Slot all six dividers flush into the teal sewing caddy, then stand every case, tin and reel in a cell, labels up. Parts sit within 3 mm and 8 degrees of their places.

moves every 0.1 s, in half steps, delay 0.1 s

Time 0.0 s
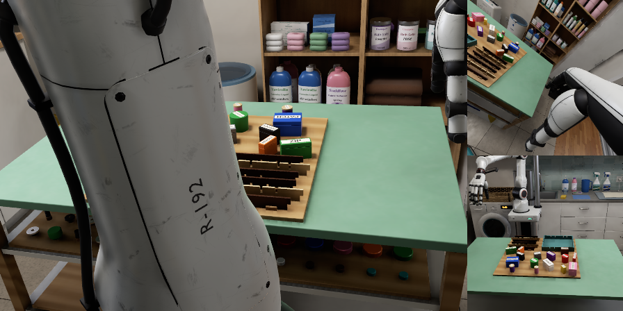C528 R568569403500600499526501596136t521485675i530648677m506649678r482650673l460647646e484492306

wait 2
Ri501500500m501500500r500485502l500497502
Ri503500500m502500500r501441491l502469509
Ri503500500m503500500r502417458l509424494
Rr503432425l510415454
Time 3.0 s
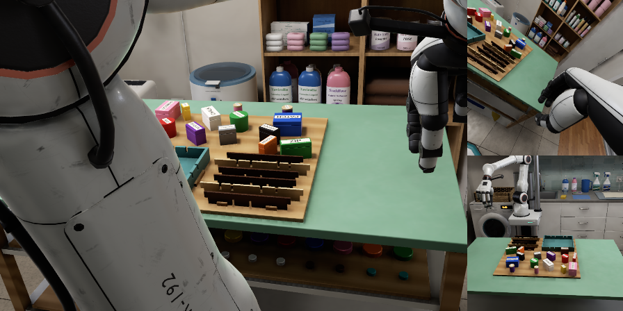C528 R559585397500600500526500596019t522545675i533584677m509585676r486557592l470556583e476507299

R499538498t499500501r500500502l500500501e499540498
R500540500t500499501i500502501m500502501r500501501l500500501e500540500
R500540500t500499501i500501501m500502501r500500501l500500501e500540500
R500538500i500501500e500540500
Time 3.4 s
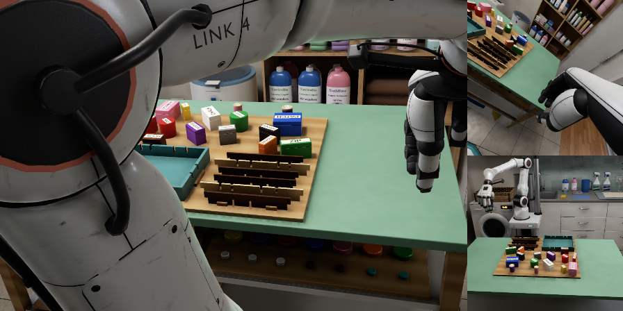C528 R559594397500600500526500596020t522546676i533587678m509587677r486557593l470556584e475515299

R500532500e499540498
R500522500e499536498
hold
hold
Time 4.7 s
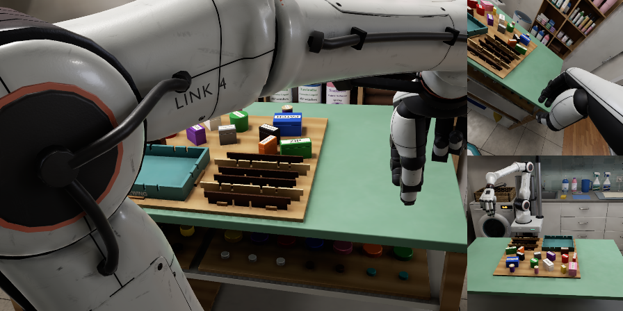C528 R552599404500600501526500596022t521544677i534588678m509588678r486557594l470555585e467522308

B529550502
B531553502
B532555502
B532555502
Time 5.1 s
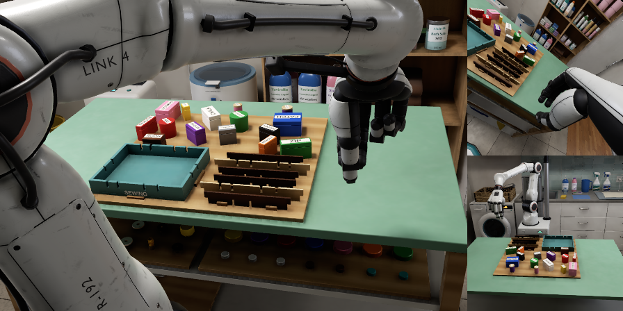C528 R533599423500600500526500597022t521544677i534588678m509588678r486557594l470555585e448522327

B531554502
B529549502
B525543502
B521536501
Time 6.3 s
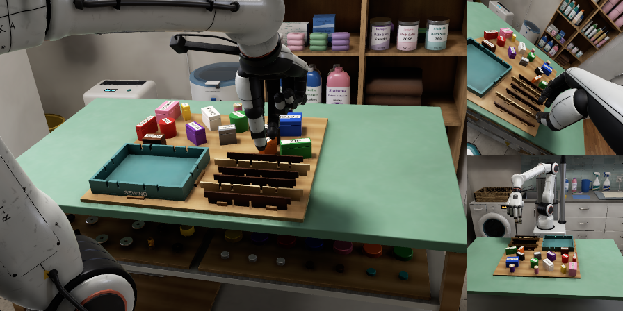C528 R505599451500600500525500597022t521544677i534588678m509588678r486557594l470555585e423522351

R489510507502500499500
R481526513504500499500
R472546518506500498500
R468562521508500498500
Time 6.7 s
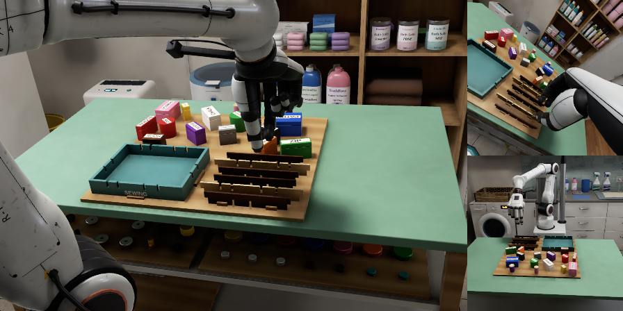C528 R502603453500600502525498597022t521544677i534588678m509588678r486557594l470555585e423523350

R470570519507502496500
R470572519507502496500
R470568519508500498500
R477552515506500498500
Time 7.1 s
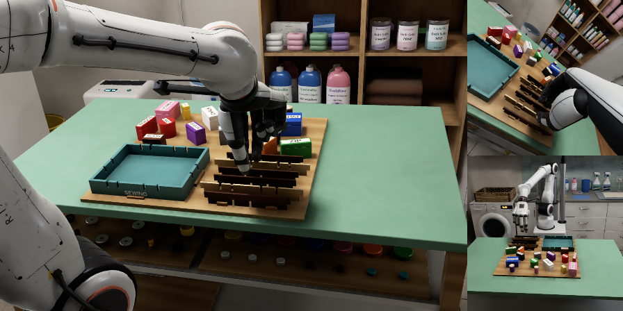C528 R496618458503600506525493596022t521544677i534588678m509588678r486557594l470555585e425522348

R486534510
R493516504
hold
R500498500502500499500
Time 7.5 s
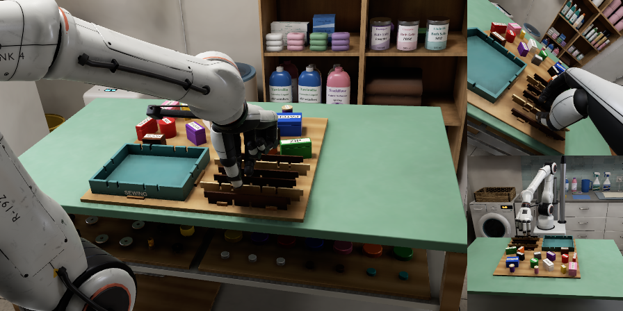C528 R493624460503600508525491596022t521544677i534588678m509588678r486557594l470555585e426522349

hold
hold
R500516500t500504500i500498500m500497500
R500530500t500506500i500496500m500495500
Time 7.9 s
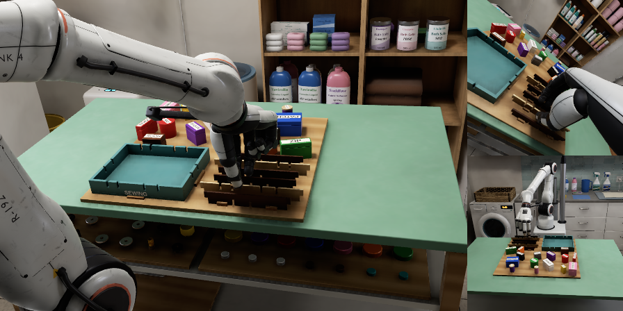C528 R493624460504600509525490596022t522545677i534588678m509588678r486557594l470555585e426522349

R500528500t500506500i500496500m500494500
R502518499t500505500i500495500m500494500
R499508498t500505500i500495500m500494500
Rt500505500i500495500m500494500
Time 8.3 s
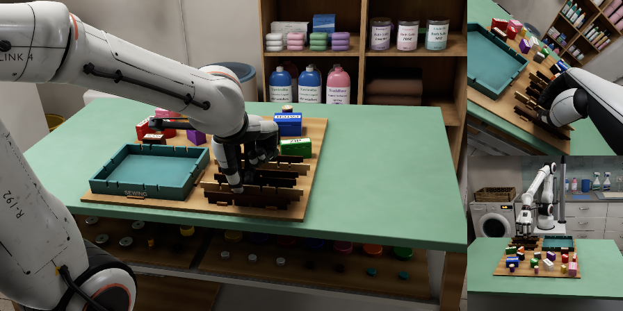C528 R493630460503600509525491596009t522552677i534583678m509581678r486557594l470555585e428521351

R500500500t500505500i500495500m500494500
Rt500503500i500495500m500499500
R500498500t500500499i500495500m500500499
R500494500t500506498i500499499m500496498r500500499l500500499
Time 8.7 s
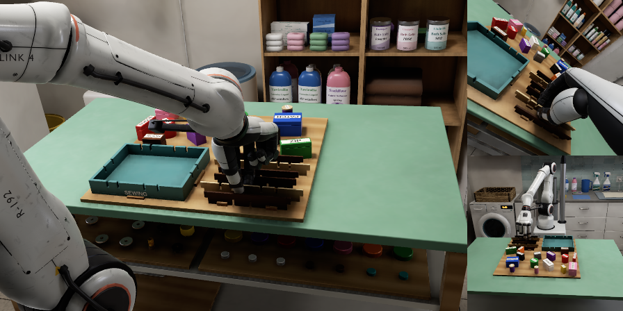C528 R493630460503600509525491596001t522555678i534577678m509577679r486557594l470555585e428521351

R500478500t501514496i499496498m500492497r500501496l500501497
R500460500t502521493i498494497m499490496r500500496l501501496
R491444505t501521493i498492497m499490495r500500496l501501496
R475438513i498491497m499490495r500500496l501501496
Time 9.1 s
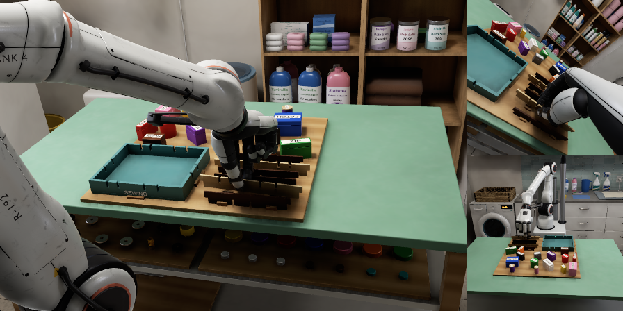C528 R493625460504600509526490596000t522556677i534577678m509576678r486557591l470556582e426522349

R444452530r500500496
R417474547r500501496l500501497
R405494555501500502500r499501496l500501497
R401500556
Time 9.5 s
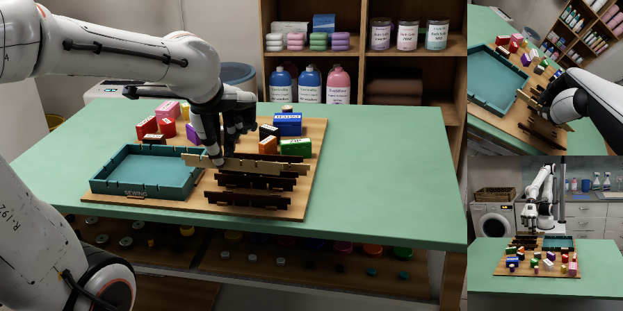C528 R479616467504600508526491596000t522557677i534577678m509576678r486557585l470558577e429524341

R401504554r499501496l500501497
R401506554501500504500
R401506554i498491496r500501497l500501497
R395506557499498504500r500502498
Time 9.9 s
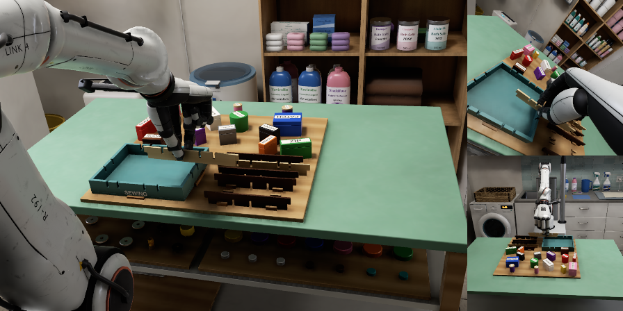C528 R460616478504600508526491596000t522557677i534577678m509576678r486558581l469559574e437522343

R404506551
R431506537501500502500
R460504521
R485502506
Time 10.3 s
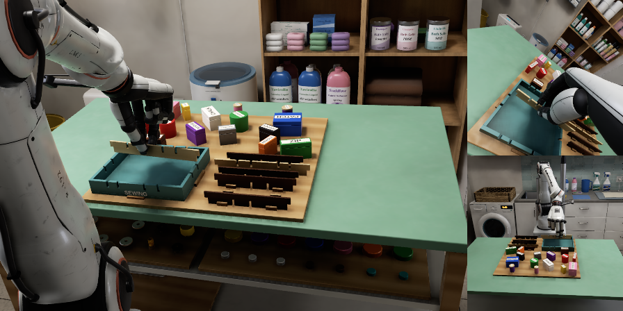C528 R439617489504600507526492596000t522557677i534577678m509576678r486560580l469560572e442520355

R498500499
hold
R502500499501500502500
hold
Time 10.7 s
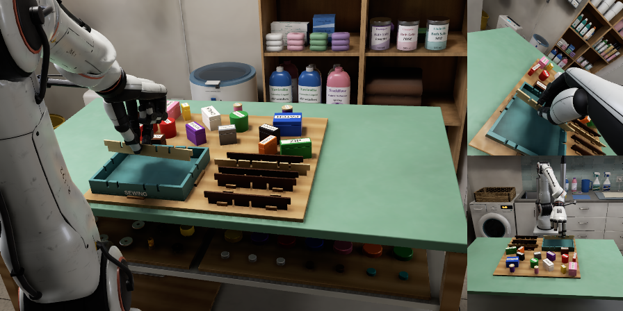C528 R438618490503600508526492596000t522557677i534577678m509576678r486560580l469560572e442520355

hold
hold
hold
R503498497
hold
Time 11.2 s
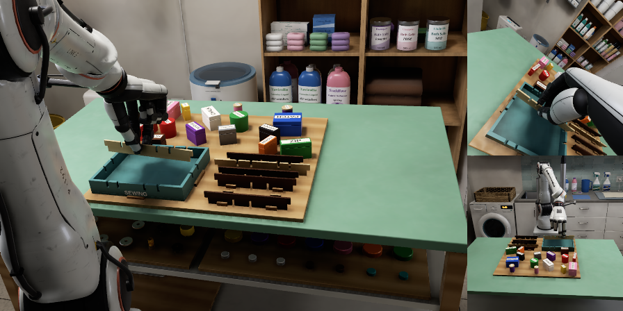C528 R438618490503600508526492596000t522557677i534577678m509576678r486560580l469560572e442520355

hold
hold
R502510501498496494500
R502522501495492491500
R501522502
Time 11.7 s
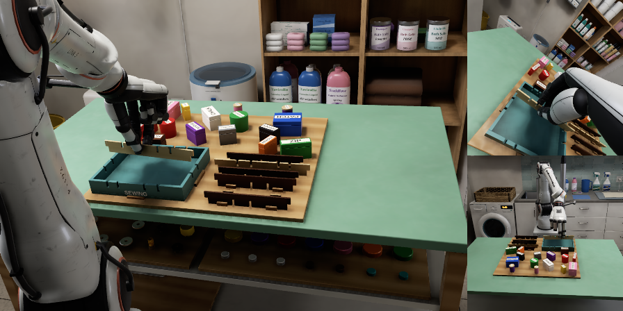C528 R439619490505600507524492597000t522557677i534577678m509576678r486560580l469560572e442520357

R500514500
R503508497
R505508496502500499500
R505512496
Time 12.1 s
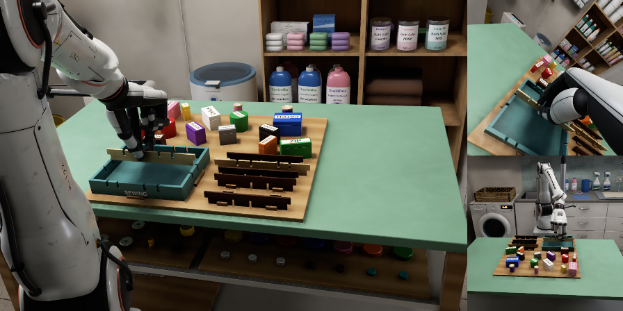C528 R439623490506600506522493597000t522557677i534577678m509576678r486560580l469560572e442519358

R501516496
R502512499
R502506506
R500502506
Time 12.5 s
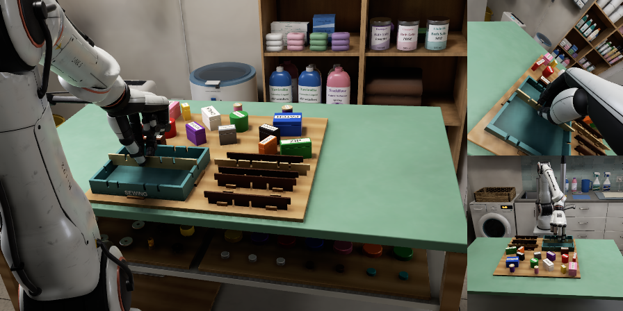C528 R440625490507600506522492597000t522557677i534577678m509576678r486560580l469560572e442519359

R496502501
R495500497
R498502492
R501504496
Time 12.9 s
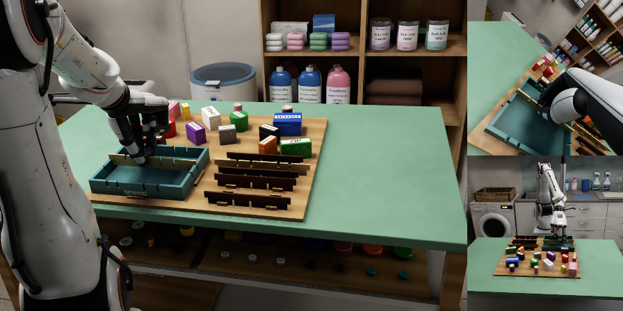C528 R439626490507600506522492597000t522557677i534577678m509576678r486560580l469560572e442519360

R504504499
R504504499
hold
hold
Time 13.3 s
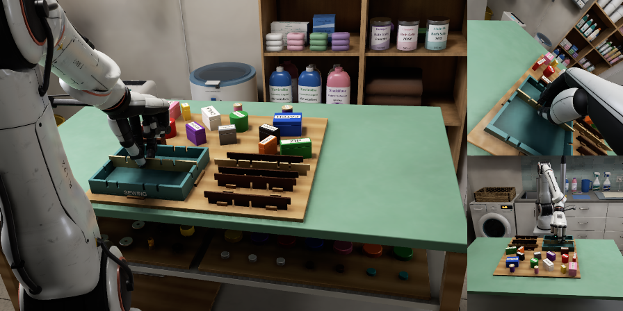C528 R439627490507600506522492597000t522557677i534577678m509576678r486560580l469560572e442519360

hold
R502504499t501510497i499495499m500495498
R501508498t501500500i500499500m500499500
Rt500499500i500501500m500501500
Rt500499500i500502500m500502500
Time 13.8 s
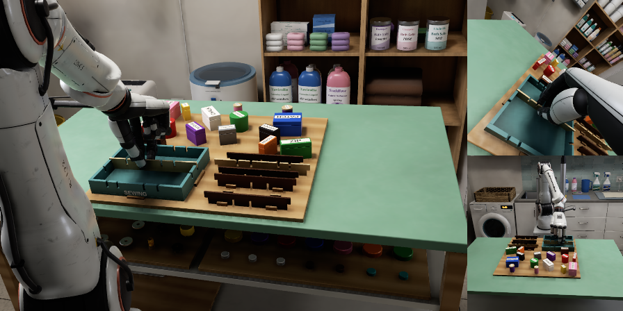C528 R439628490507600506522492597001t522555677i534578678m509577679r486560580l469560572e442519360

R500492500t499499499i500502499m500502499
R500484500t500498499i500503499m500503499
R502468499t499492500i500508500m500508500r500500504l501497503
R510458497t500491500i500509501m500509500r500498505l500498504
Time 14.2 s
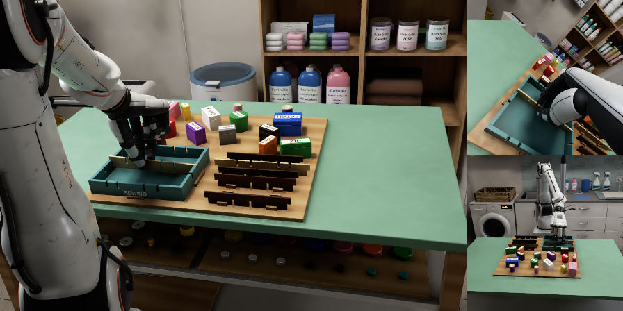C528 R439626490507600507522492597006t522553676i534581677m509580678r486560580l469560572e442519358

R538470494t500493500i500505501r500497511l501497508
R568492492501502502500r500498508l501499505
R597504490r500500506
R617506487501502502500r500500503l500500502
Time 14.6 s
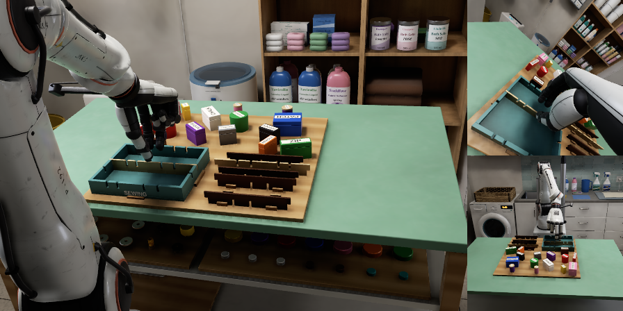C528 R447621489506600507523492597022t522545677i534588678m509588678r486557590l469556580e441520355

R621506486r500500503l500500502
R615508488502502499500l500500502
R610508487502502499500l501500502
R612506486502502499500l501500502
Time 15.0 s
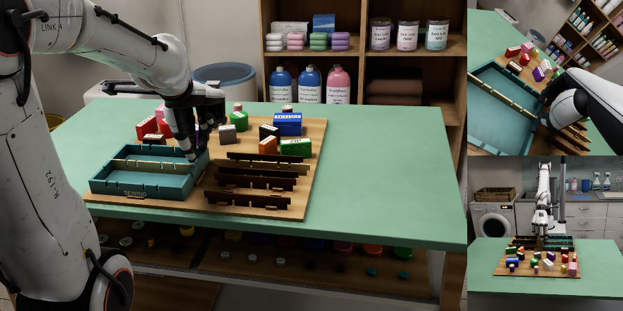C528 R472623487504600507524492597022t522545677i534588678m509588678r486557594l469556582e438519358

R610506487
R589506490501502498500l500499501
R561504494501502498500
R529502494
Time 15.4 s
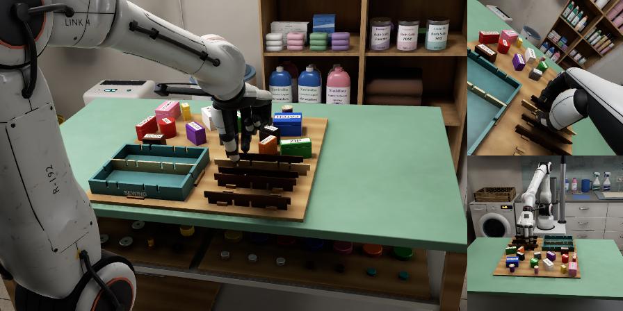C528 R494624485502600509525491596022t522545677i534588678m509588678r486557594l470556584e440519365

hold
R499500498
hold
R498502501t500503500i500496500m500497500
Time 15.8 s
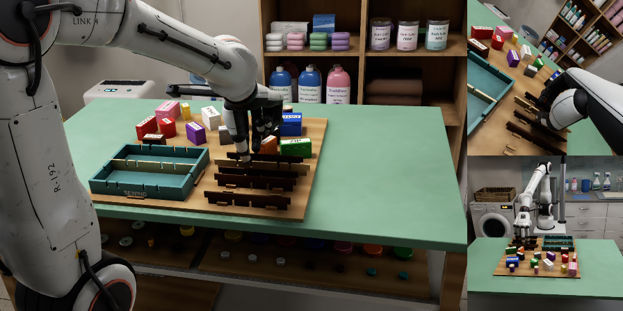C528 R498624484503600509525491596022t522545677i534588678m509588678r486557594l469555584e441519367

R498514499t500505500i500494500m500495500
R498526499i500494500m500495500
R500526500t500504500i499494500m500494500
R500518500t500504500i499494500m500494500
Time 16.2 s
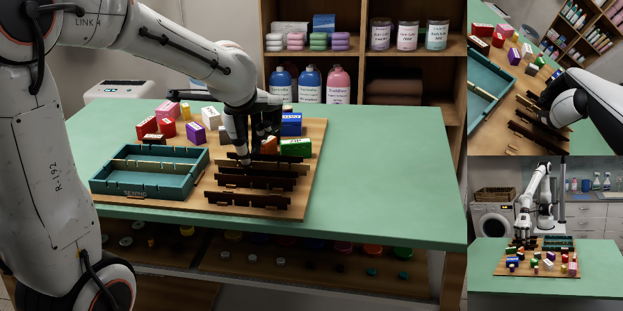C528 R498628484503600509525491596012t522549677i534581678m509583678r486557594l469555584e442519368

R499510498t499504500i500493500m500494500
Rt499504500m500494499
Rt500504500
Rt501504498i499496498m500499499r500500499
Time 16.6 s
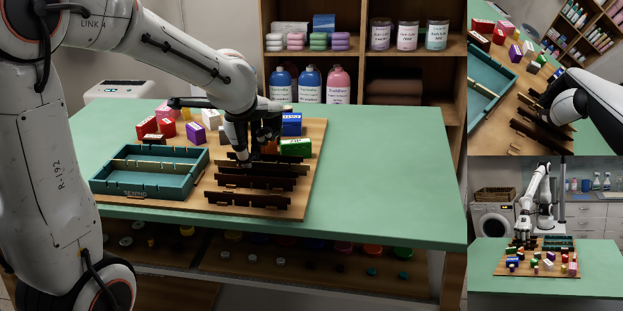C528 R498630484504600509525491596002t521553677i534575679m509576678r486557594l469555584e443519369

Rt501511496i498493497m499496498r500501496l501501497
R499494498t502517494i497490496m499493496r500500496l501501496
R499478498t502518494m499492496r500500496
R500460500500502500500i497490496r500500496l501501496
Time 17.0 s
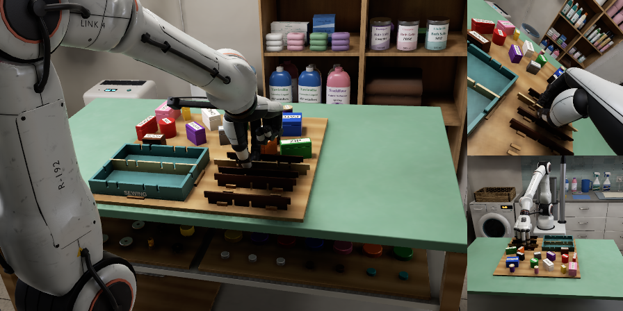C528 R498630484504600509525491596000t521554676i534575678m509575677r486557591l470556582e443519369

R498442499500508500500r500500496
R493434498500514500500i498490496r500501496l501501497
R489452497498518501500r500501496l500501497
R487478497498522501500
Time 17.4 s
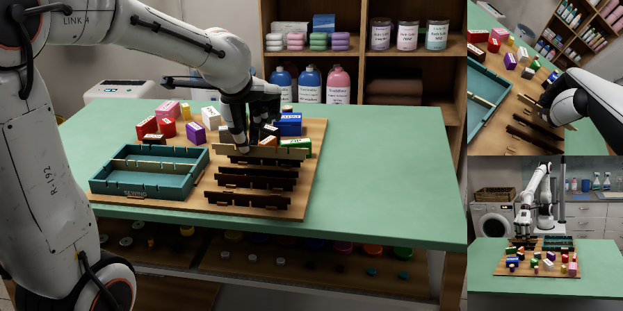C528 R497619484504600509531490595000t521554676i533574678m509575677r486557586l470557577e439519363

R485488500500526500500r499501496l500501497
R485488498500526500500
R485488498500526500500r499501497l500501498
R483494498498530501500
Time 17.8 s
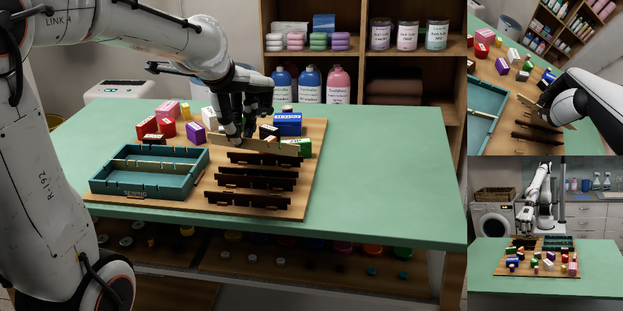C528 R494614483506600508550491586000t521554676i534574678m509575677r486559581l469559574e437520358

R481498499498532501500r500502498l500501499
R483500498499532498500
R482500496499534498500
R474502497498546501500
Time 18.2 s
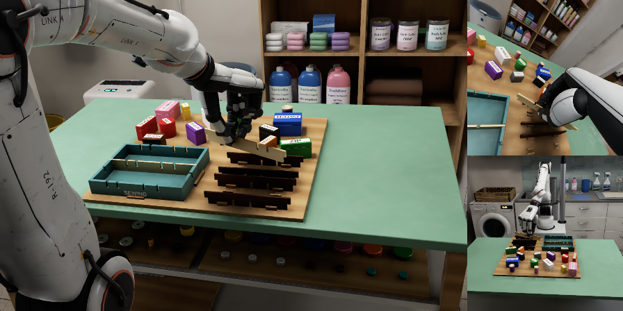C528 R490614483508600506569491571000t521554676i534574678m509575677r486560579l469560572e439520358

R466502497500562500500
R462502498500570500500
R460502498498574501500
R460506496497572503500
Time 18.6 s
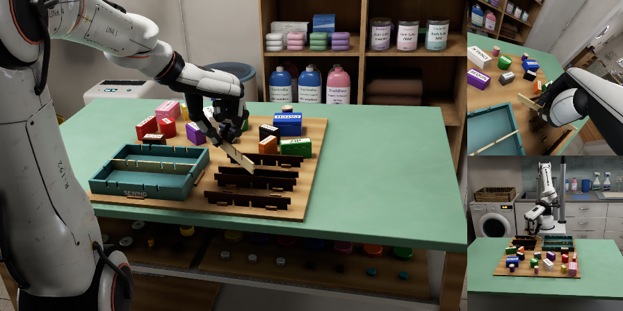C528 R483614482510599503594489532000t521554676i534574678m509575677r486560579l469560572e441519369

R460508496497572503500
R462508496497572503500
R460508496497572503500
R459508495497572503500
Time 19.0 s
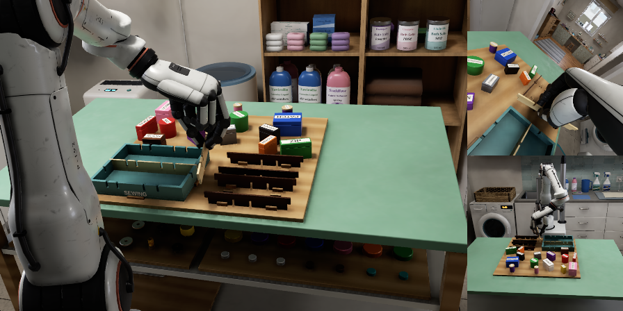C528 R475614481510599499598490484000t521554676i534574678m509575677r486560579l469560572e440521384

R459508495497570503500
R461508494497572505500
R461508494497572505500
R463508493499572504500
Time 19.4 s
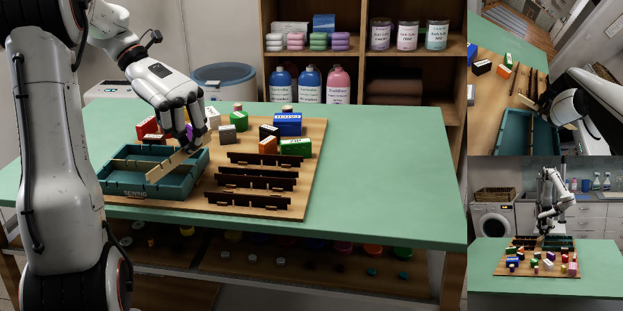C528 R466615480508599494576490435000t521554676i534574678m509575677r486560579l469560572e439526402

R461508494499572504500
R463506493499572504500
R463506493500572506500
R461504494502572506500
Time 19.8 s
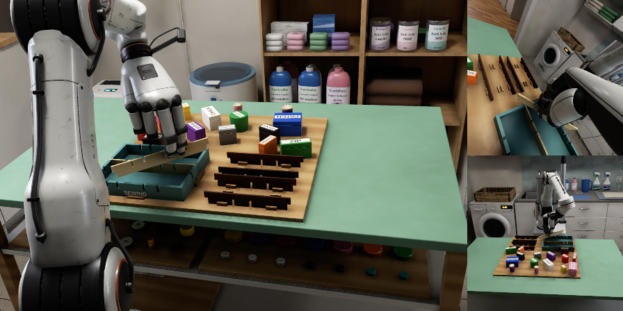C528 R456617479504600491524491403000t521554676i534574678m509575677r486560579l469560572e441533415

R463502493501570504500
R471500493499556504500
R482500495502536506500
R491500496502520506500
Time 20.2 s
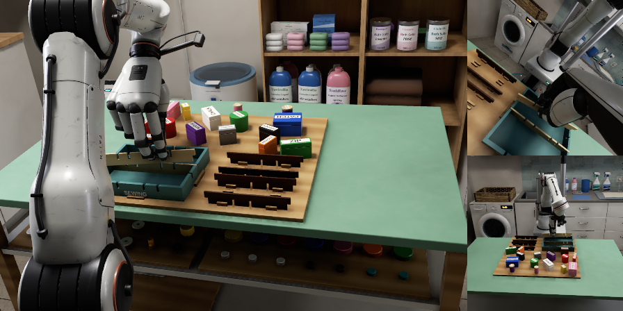C528 R449617478500600491479491403000t521554676i534574678m509575677r486560579l469560572e444534416

hold
hold
hold
hold
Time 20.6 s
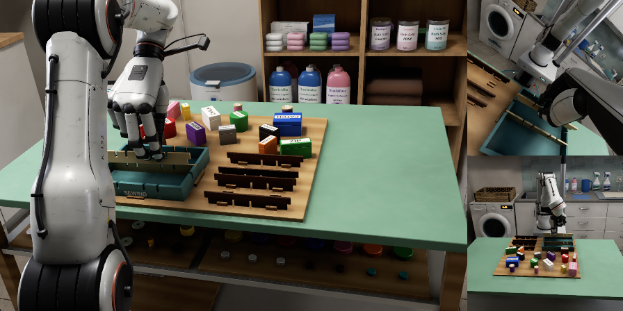C528 R448617478497600491473491404000t521554676i534574678m509575677r486560579l469560572e445534416

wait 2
R499498496
hold
Rt503518494i497490496m500493497r500501500
hold
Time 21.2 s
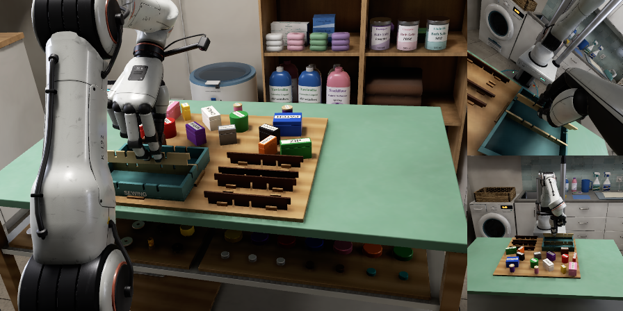C528 R448617478497600492473491404000t521554676i534574678m509575677r486560579l469560572e445534416

hold
R503510497504504499500
R503520495506506498500
R501518496504504501500
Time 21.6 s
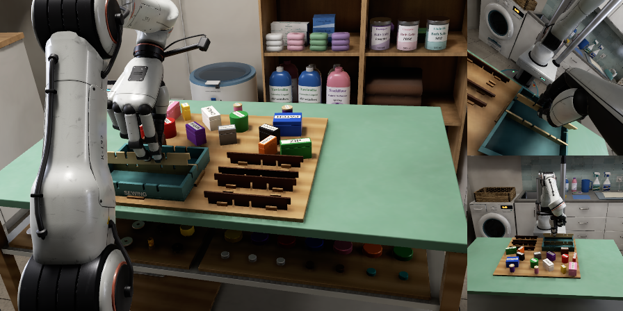C528 R448619478498600493472493404000t521555676i533574678m509575678r486561579l469560572e445534415

R501512498
R500508500
R496506499
R497510497
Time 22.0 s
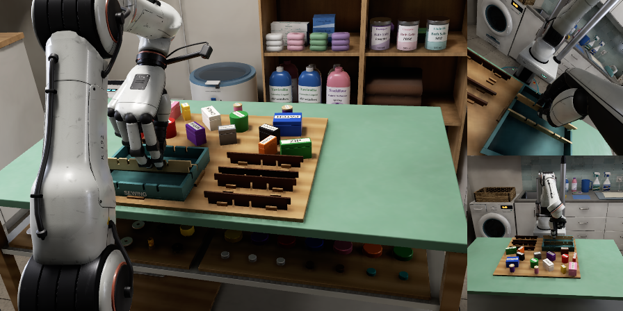C528 R448622478497600494470494405000t521555676i533574678m509575678r486561579l469560572e445534415

R498516494
R501512498
R503504503
R505500503
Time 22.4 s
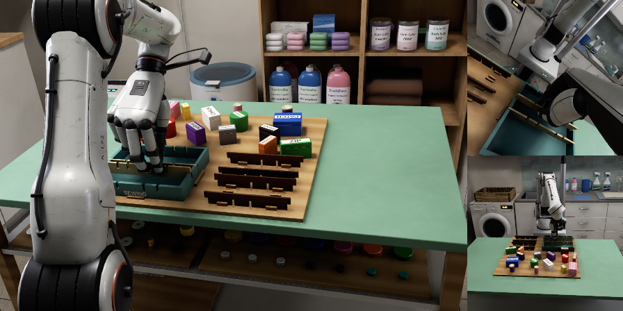C528 R448625478497600494471494405000t521555676i533574678m509575678r486561579l469560572e445534416

R507502496
R504502493
R502500491
R498502494
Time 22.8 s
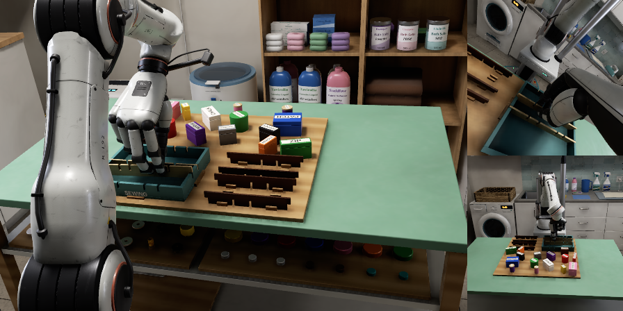C528 R448626478497600494471494405000t521555676i533574678m509575678r486561579l469560572e446534416

R498504499
hold
hold
hold
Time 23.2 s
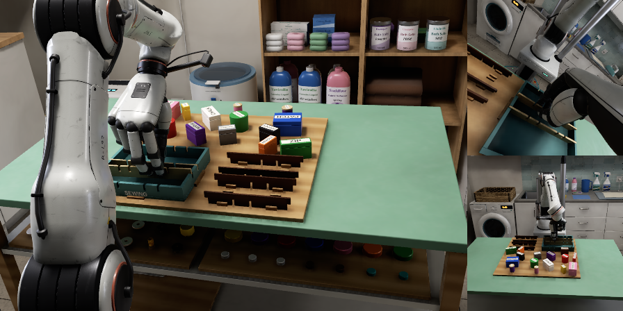C528 R448627478497600494471494405000t521555676i533574678m509575678r486561579l469560572e445534416

R501504498t502509497i499495498m499496498
R501508498t500501500i500499500m500499500
Rt500499500i500501500m500501500
R499498498t500499500i500501500m500502500
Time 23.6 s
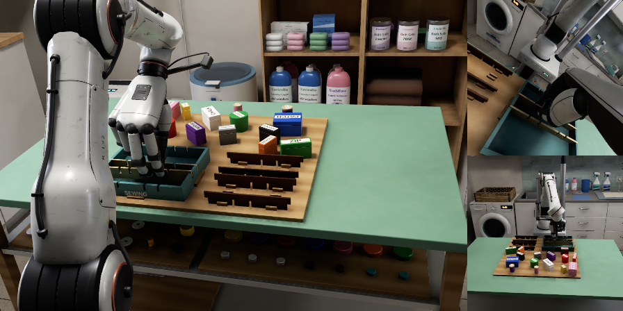C528 R448628478497600494471494405001t521553677i534575679m509576678r486561579l469560572e446535416

R499492498t500498499i500502499m500502499
R501484498t500498500i500503500m500503500
R503468497t500491500i500512500m500510500r500497504l501497503
R507458494m500510500r500495505l500498504
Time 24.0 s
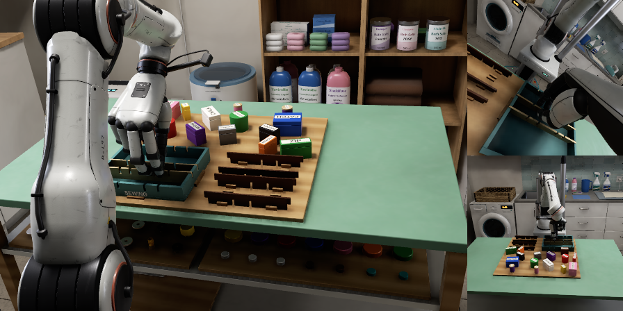C528 R448626478497600494471494405007t521551676i534578678m509579678r486561580l469560572e445534416

R527472484t500495500r500498508l501497508
R554492471498500501500r500499506l500499505
R579502456496498501500
R597504447r500500503l501500502
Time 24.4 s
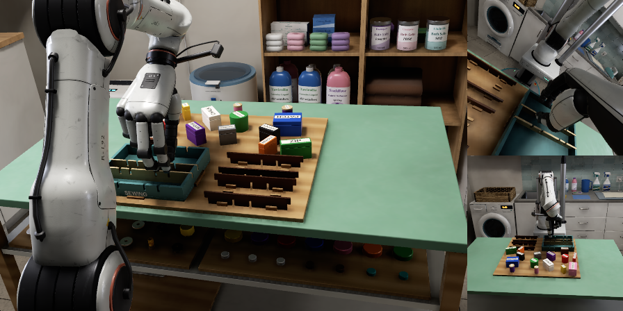C528 R459621472496600494471493404023t521544676i534588678m509588678r486557589l469556580e449532411

R605506443498498499500r500500503l501500502
R605506443r500500503l501500502
R605506443496498499500r500500503l500500503
R605506443
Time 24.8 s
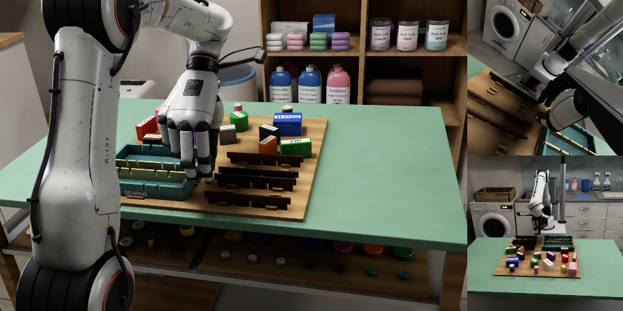C528 R482623460495600493472492404023t521544676i534588678m509588678r486557592l470556583e455529405

R605506445496498499500l500499502
R597506447
R574504459497498497500
R548502472
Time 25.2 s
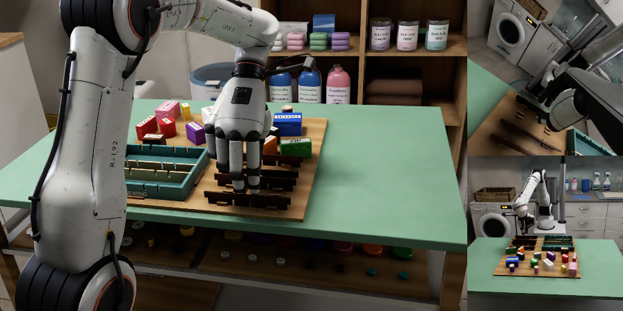C528 R502624450495599491473490404023t521544676i534588678m509588678r486557594l469555585e461529403

R525500485
hold
hold
hold
